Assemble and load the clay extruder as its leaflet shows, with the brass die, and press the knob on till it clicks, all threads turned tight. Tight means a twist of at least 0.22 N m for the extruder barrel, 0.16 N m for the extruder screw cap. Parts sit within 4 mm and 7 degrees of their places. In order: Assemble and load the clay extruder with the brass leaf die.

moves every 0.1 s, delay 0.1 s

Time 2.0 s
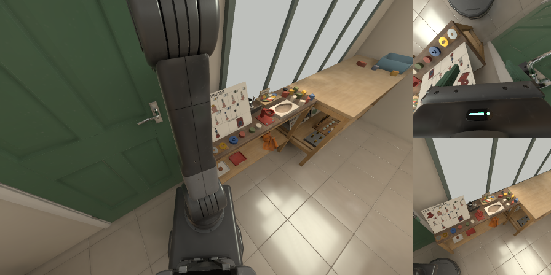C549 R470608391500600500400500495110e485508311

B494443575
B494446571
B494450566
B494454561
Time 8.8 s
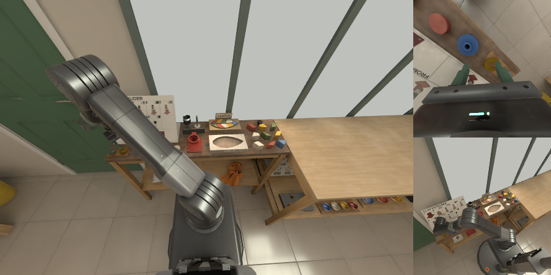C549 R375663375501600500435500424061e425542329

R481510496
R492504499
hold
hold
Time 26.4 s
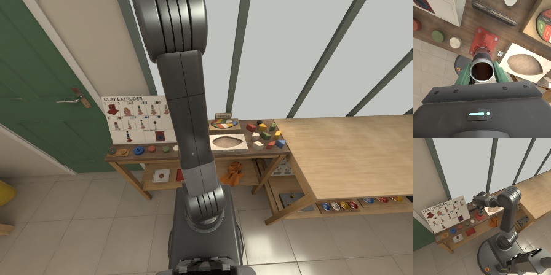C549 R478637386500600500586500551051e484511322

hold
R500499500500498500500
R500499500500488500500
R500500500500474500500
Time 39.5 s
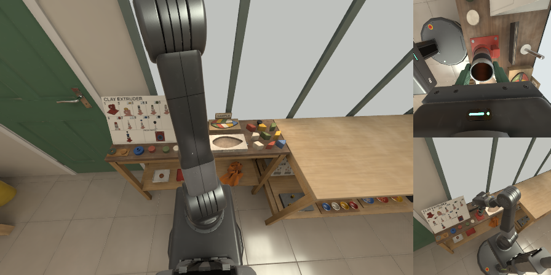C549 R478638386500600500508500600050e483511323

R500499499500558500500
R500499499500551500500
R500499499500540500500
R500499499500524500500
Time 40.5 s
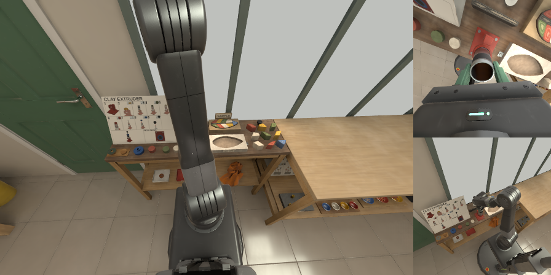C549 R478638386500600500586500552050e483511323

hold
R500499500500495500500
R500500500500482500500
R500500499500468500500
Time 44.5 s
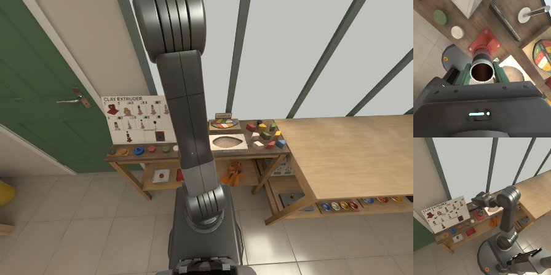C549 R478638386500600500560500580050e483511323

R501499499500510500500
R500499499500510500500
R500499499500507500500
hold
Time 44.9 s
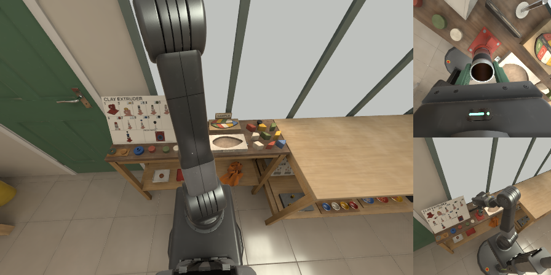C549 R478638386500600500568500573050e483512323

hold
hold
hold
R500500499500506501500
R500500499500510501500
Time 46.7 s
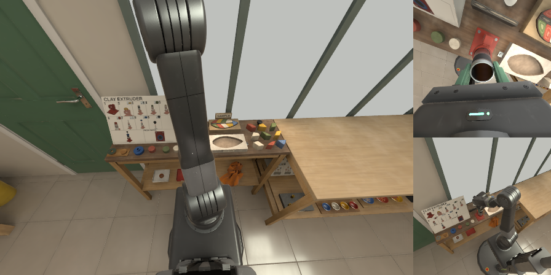C549 R478638386500600500586500551050e483511323

hold
hold
hold
R501500499500493500500
R501500499500479500500
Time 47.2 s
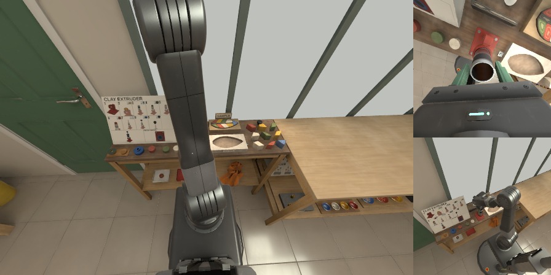C549 R478638386500600500586500550060e483511323

R500500499500469500500
R500499499500466500500
R500499499500474500476
R501500499500488500500
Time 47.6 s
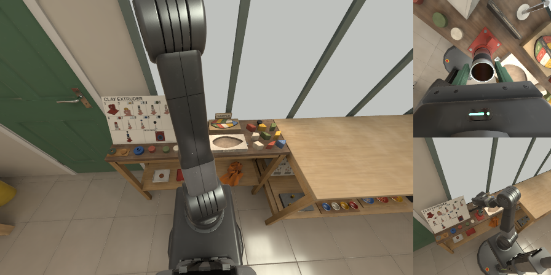C549 R478638386500600500555500583060e483511323

hold
hold
hold
hold
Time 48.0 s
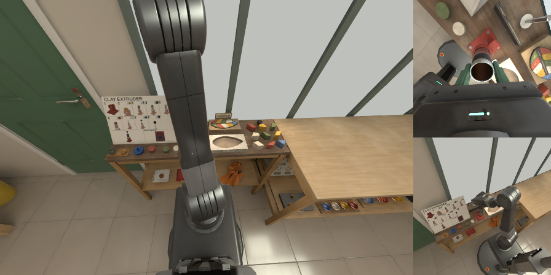C549 R478638386500600500550500586050e483511323

R500499499500503501500
R500499499500508501500
R500499499500511500500
R500499498500509500500
R500499499500506500500
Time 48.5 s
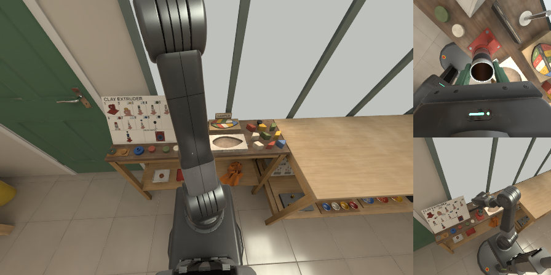C549 R478638386500600500557500582050e483511323

hold
R500499498500502500500
hold
hold
R500499498500506500500
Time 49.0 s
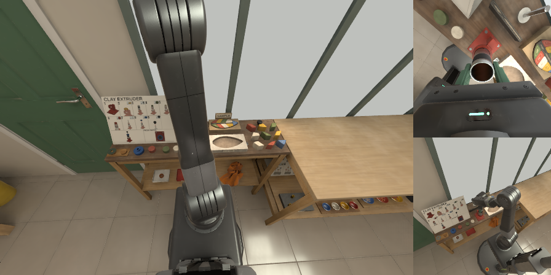C549 R478638386500600500560500580050e483511323

R500499498500511500500
R500499498500511500500
R500499498500507500500
hold
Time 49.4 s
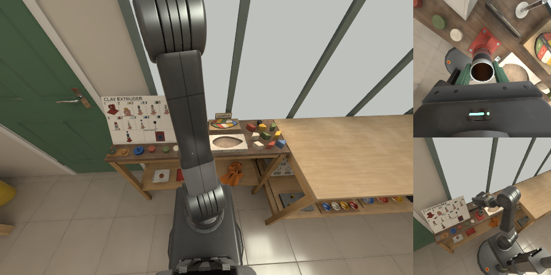C549 R478638386500600500569500573050e483511323

R500499499500502500500
hold
hold
R500499498500506500500
R500499498500511500500
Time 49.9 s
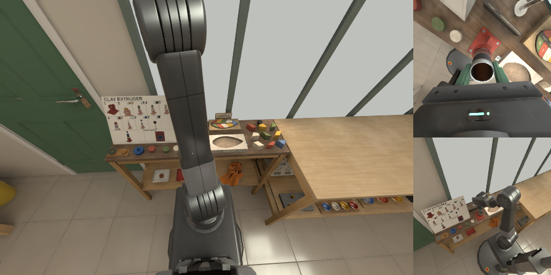C549 R478638386500600500572500570049e483511323

R500499498500511500500
R500499498500509500500
hold
hold
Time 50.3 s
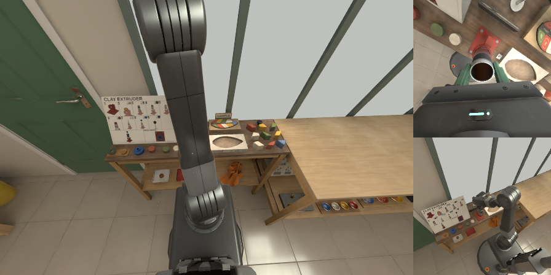C549 R478638386500600500578500562050e483511323

R500499499500502500513
hold
hold
hold
hold
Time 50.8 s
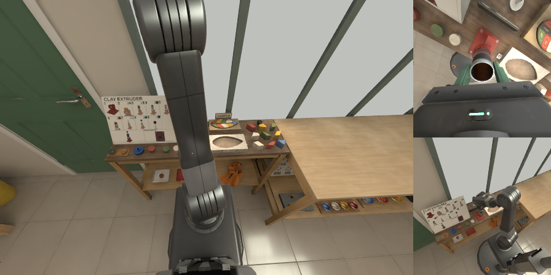C549 R478638386500600500579500562062e483511323

hold
hold
hold
R501493499
R500485499
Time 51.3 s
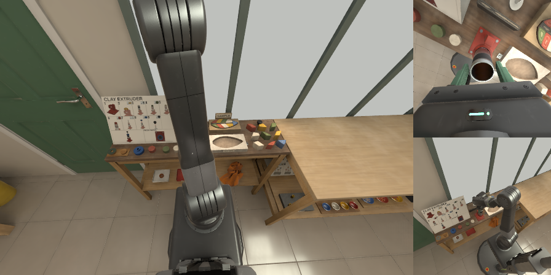C549 R478638386500600500579500561063e483511323

R495474499500499500500
R487469499500497500492
R470480498500492500500
R456498497500486500500
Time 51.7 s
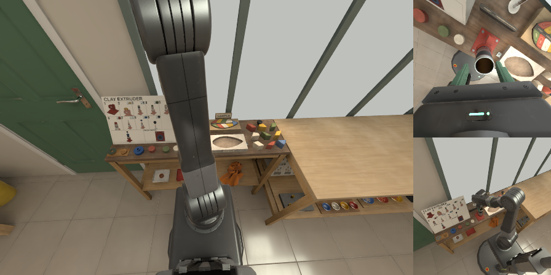C549 R475628386500600500578500562063e485509316

R452516496500483501500
R455529495500482501500
R460537493500485501500
R464541492500489501500
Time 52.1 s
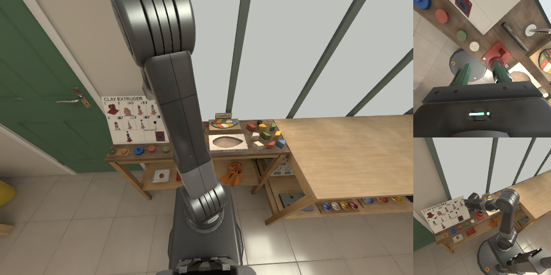C549 R456633384500600500561500579055e477511320

R468544492
R472546492
R476545492
R480541492
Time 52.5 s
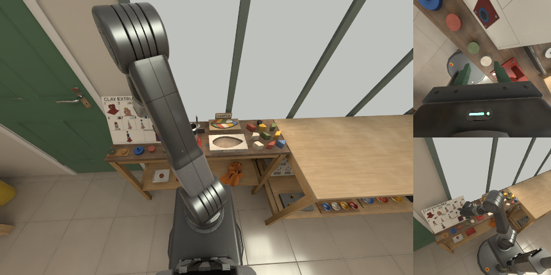C549 R441652381500600500553500585055e462519330

R486531494
R493519496
R498508498
hold
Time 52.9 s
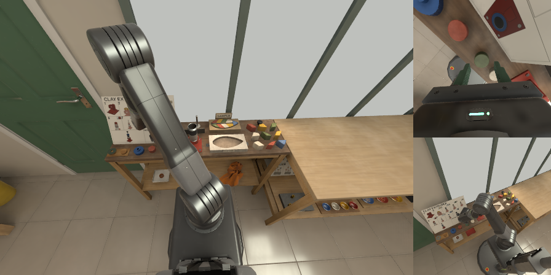C549 R435666379500600500553500584055e452527336

R501499499
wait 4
R502499499
hold
hold
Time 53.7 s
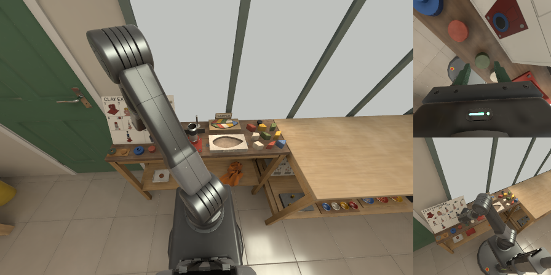C549 R435666378500600500554500584055e452527336

hold
R501505500
R501510500
R501513499
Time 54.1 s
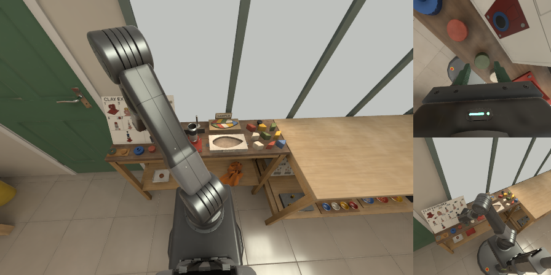C549 R435668379500600500554500584055e451527337

R501513499
R501511499
R501509500
hold
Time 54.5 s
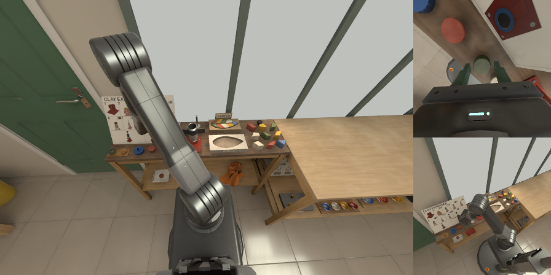C549 R435674379500600500554500584055e448532341

R501501499
R501499499501499500480
hold
R501499499500500500500
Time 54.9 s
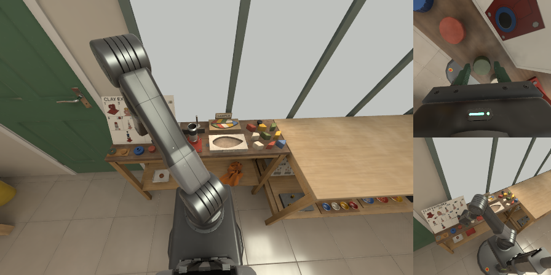C549 R435674379500600501553500585055e448532341

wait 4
R501500499500500500494
hold
hold
R502493500
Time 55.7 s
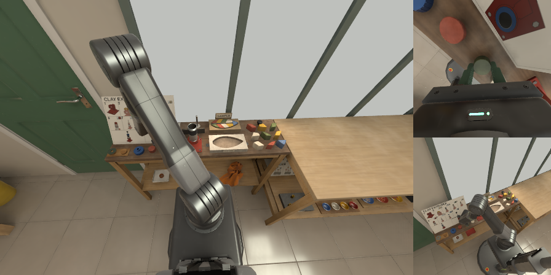C549 R435674379500600500553500585040e448532341

R503484500
R507470501
R513459501
R519452502
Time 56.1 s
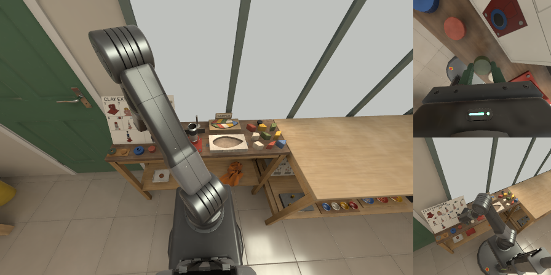C549 R437665379500600500553500585040e452527337

R523451503
R526452504
R528453505
R531455505
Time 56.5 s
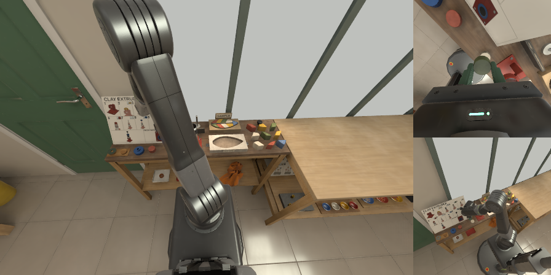C549 R447644381499600500553500585040e467516326

R534457505
R538461506
R542466507
R544477507
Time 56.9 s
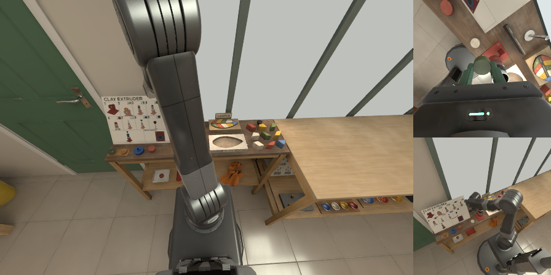C549 R465624384499600500553500585040e483509313

R542489506
R530501505
R517508502
R507507501
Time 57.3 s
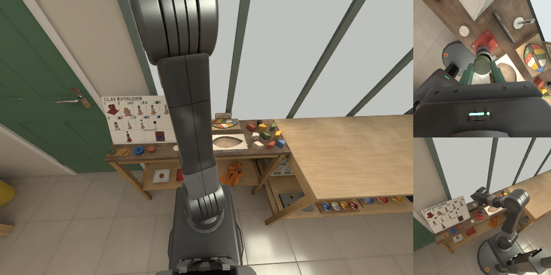C549 R477623386499600500553500585040e487508312

R502502500
hold
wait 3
R500500500
hold
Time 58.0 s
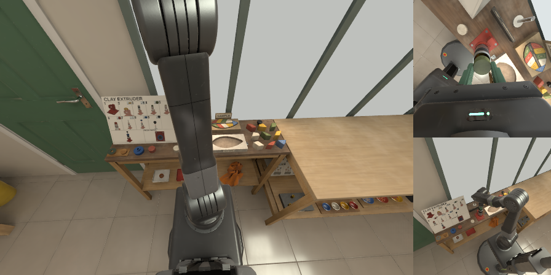C549 R478624386500600500553500585040e487508314

R500500499
R500500499
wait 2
R500503499
R500508499
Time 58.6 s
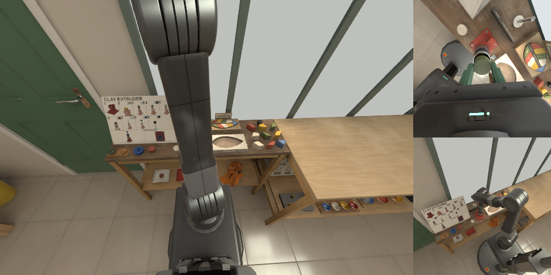C549 R478624386500600500553500585040e487508314

R500510499
R500509500
R500508499
R501507499
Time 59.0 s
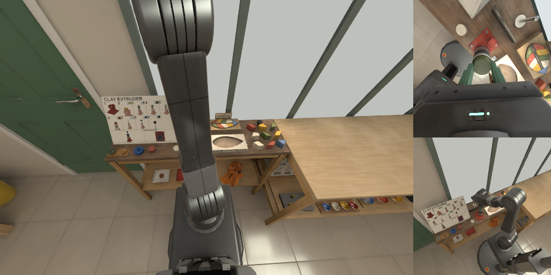C549 R478629386500600500553500585040e486509317

R501504499
hold
hold
R500500500500500500514
hold
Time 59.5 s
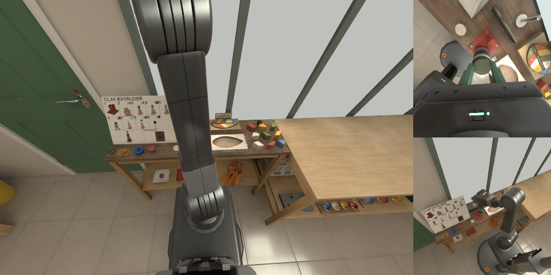C549 R478630386500600500553500585040e485510318

hold
R500499499
hold
hold
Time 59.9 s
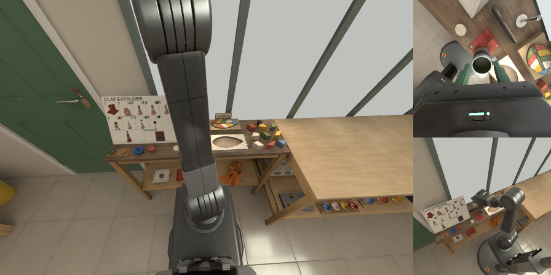C549 R478630386500600500553500585054e485510318

hold
hold
hold
R497492500
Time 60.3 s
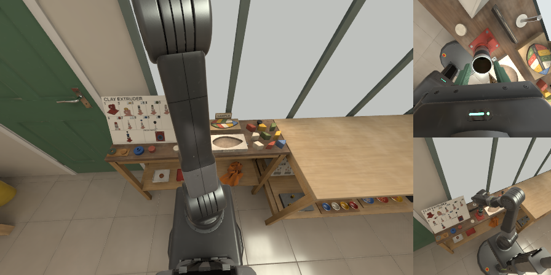C549 R478630386500600500553500585054e485510318

R491486500
R475492500
R459504500
R456523498
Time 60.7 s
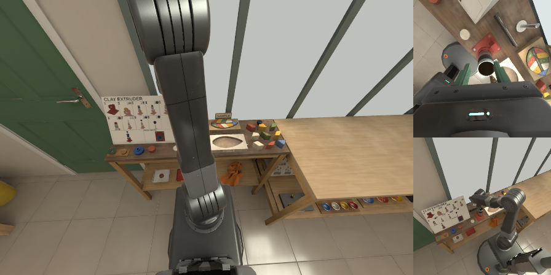C549 R467628387500600500553500585054e482510317

R462540495500499500500
R471551492
R479554490500498501500
R486555489
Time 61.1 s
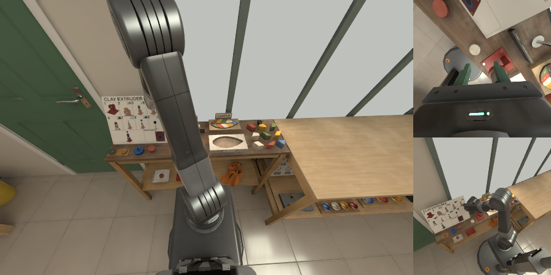C549 R454648384501600500551500586054e470516329

R490551489
R494538491
R498524494
R500511497
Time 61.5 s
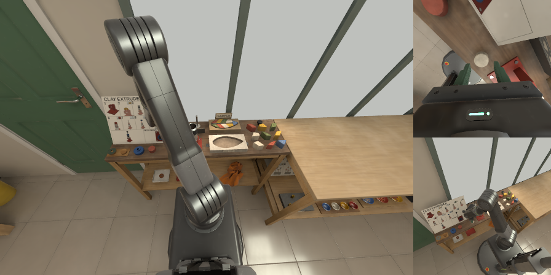C549 R451665380500600500551500586054e461523338

hold
R501499499
hold
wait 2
R501504500
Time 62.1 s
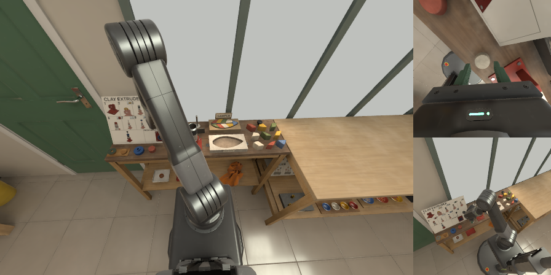C549 R451667380500600500551500586054e460525340

R501510500
R501513499
R501513499
R501511499
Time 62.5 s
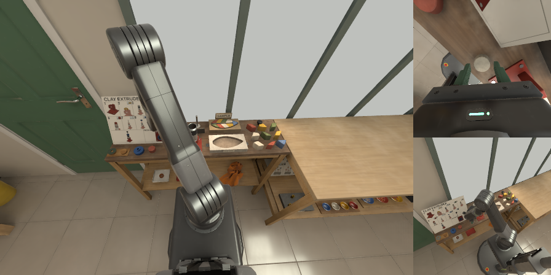C549 R451671380500600500551500586054e458527342

R501509500
R500505499
R500501499
hold
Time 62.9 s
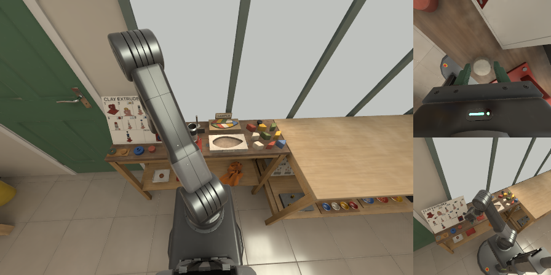C549 R451674380500600500551500586054e456530345

R501499499501500500482
hold
hold
hold
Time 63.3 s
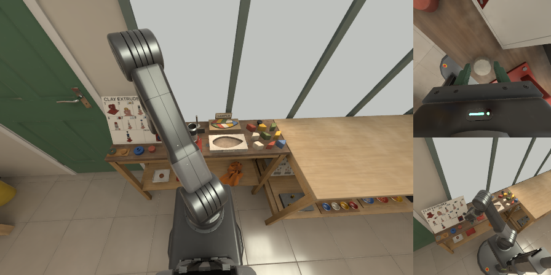C549 R451674380500600501551500586054e456530345

hold
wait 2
R501499500500500500494
hold
hold
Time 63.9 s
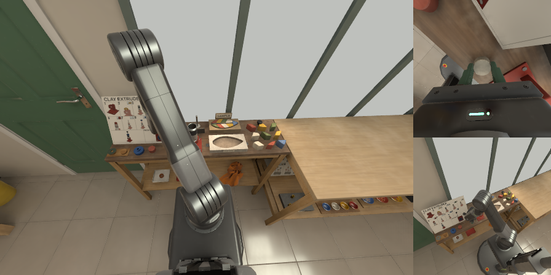C549 R451674380500600500551500586040e456530345

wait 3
R501499499
hold
hold
R501491499
R502481499
R503467500
R505454500
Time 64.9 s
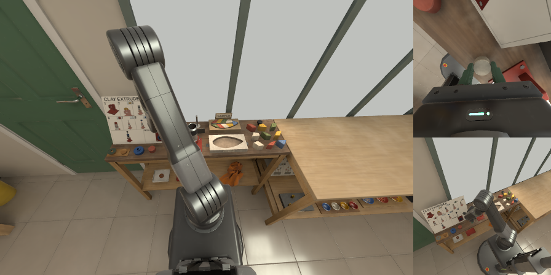C549 R451671380500600501551500586040e458527342

R507446501
R510444502
R513444503
R518445503
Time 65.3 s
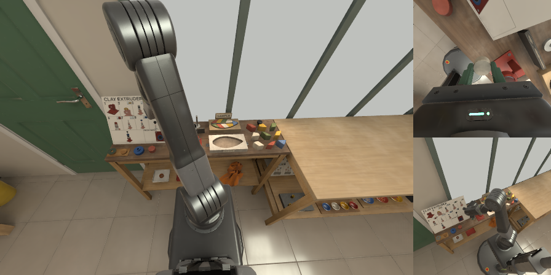C549 R455645381500600501551499586040e474513323

R524448505
R530454507
R538468508
R542484508
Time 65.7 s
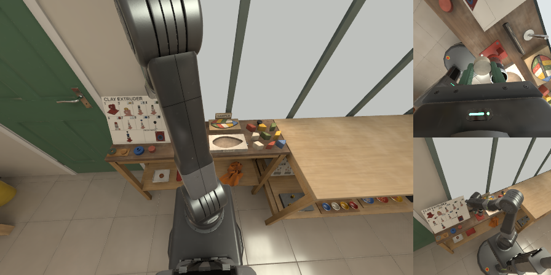C549 R466624384499600501551500586040e485508312

R533499506
R520507504
R509507502
hold
